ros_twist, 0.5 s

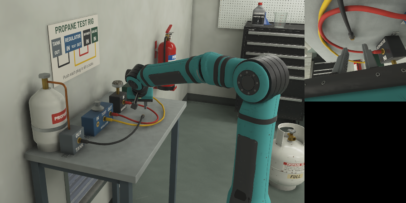R 605 -348 929, 24 -55 -80, 92 40 0, 32. Camera -22 906 1499, 39 -85 -36, -91 -42 1

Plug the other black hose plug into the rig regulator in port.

twist: {linear: {x: 0.005, y: -0.028, z: -0.086}, angular: {x: 0.17, y: 0.07, z: -0.08}}
gripper: {position: 0.032}
